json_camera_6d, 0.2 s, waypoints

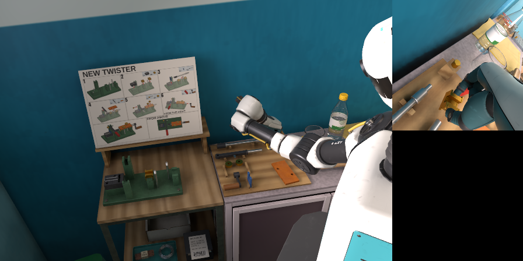R 295 34 1349, 6 81 58, 91 -29 30, 13, tips 16 27 124, 16 64 125, 6 45 63, -11 43 56, -22 42 51. Base. Camera 911, -7 -81 -59
{"arm": {"position": [0.295, 0.034, 1.349], "rotation": [-0.412, -0.512, 0.754, 0.909, -0.289, 0.300], "gripper": 0.013, "thumb": [0.016, 0.027, 0.124], "index": [0.016, 0.064, 0.125], "middle": [0.006, 0.045, 0.063], "ring": [-0.011, 0.043, 0.056], "little": [-0.022, 0.042, 0.051]}, "base": [0.000, 0.000, 0.000]}

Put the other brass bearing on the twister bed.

{"arm": {"position": [0.194, 0.041, 1.317], "rotation": [-0.671, -0.399, 0.624, 0.741, -0.388, 0.548], "gripper": 0.000, "thumb": [0.018, 0.045, 0.119], "index": [0.018, 0.049, 0.120], "middle": [0.006, 0.045, 0.063], "ring": [-0.010, 0.043, 0.056], "little": [-0.021, 0.042, 0.051]}, "base": [0.000, 0.000, 0.000]}
